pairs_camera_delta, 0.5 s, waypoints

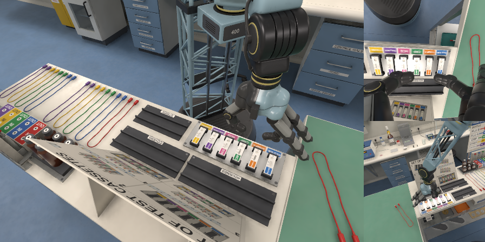R 199 36 565, 12 69 72, 86 28 -42, 43, tips 0 -35 159, 30 125 157, 0 31 160, -30 124 157. Camera 565, -5 -65 -75

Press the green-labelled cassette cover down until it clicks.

position x=+10 y=-52 z=-17 rotation rx=+0.3 ry=+0.1 rz=-0.1 grip=-2 thumb thumb_x=+0 thumb_y=+2 thumb_z=-1 index index_x=+0 index_y=+0 index_z=+0 middle middle_x=+0 middle_y=+0 middle_z=+0 ring ring_x=+0 ring_y=+0 ring_z=+0
